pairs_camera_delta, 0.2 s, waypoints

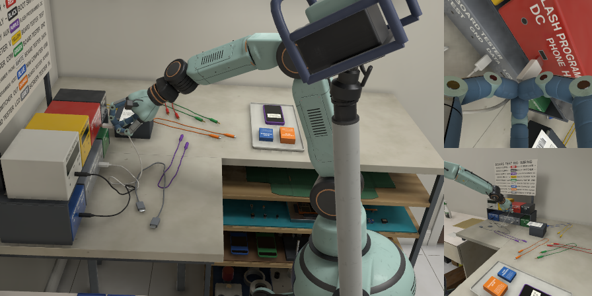R -306 -61 1407, -79 52 32, -29 -78 56, 0, tips 0 -7 133, 6 4 131, -7 6 133. Base. Camera 1683, 6 -86 -51

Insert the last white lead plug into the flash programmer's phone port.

position x=-5 y=+0 z=-2 rotation rx=+0.4 ry=+0.6 rz=+0.1 thumb thumb_x=+0 thumb_y=+8 thumb_z=-5 index index_x=-8 index_y=-5 index_z=-6 middle middle_x=+9 middle_y=-7 middle_z=-8
